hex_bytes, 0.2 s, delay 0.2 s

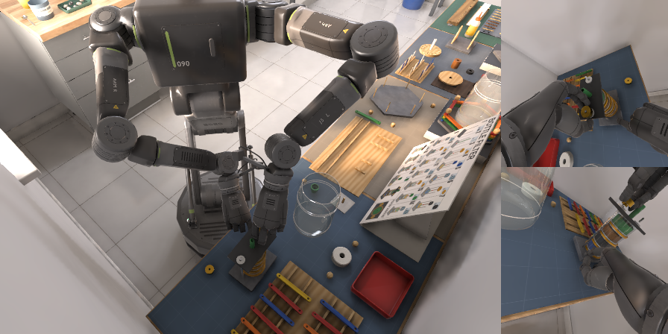R -34 883 431, 7 98 -19, 30 -20 -93, 0, tips 32 78 95, 28 110 122, 6 40 64, -10 37 59, -22 37 54. L 20 723 355, 1 100 0, 28 0 96, 28, tips 14 -25 124, 24 -67 125, 6 -68 125, -10 -41 59, -22 -40 54. Base. Camera 893, -1 79 61, 100 2 0

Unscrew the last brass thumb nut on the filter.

800800800800800800FFF800800800800800800800800800800800800800800800800800800800800800B2B8008008008007F2800800800800801801816803805820800800800
